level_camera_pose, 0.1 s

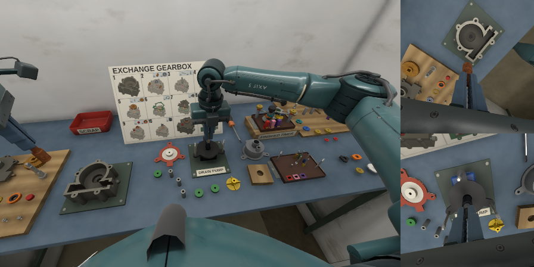R 28 375 370, 0 100 -1, 99 0 16, 5. L -378 253 228, 0 100 1, 55 1 -84, 5. Base. Head -9 45. Camera 1354, 0 70 71, 100 0 0
R507594343500600499599500516005 L405563307500600501555501416005 B500500500 E500500

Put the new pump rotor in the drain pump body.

R507595343500600499599500516000 L406563307500600501555501416000
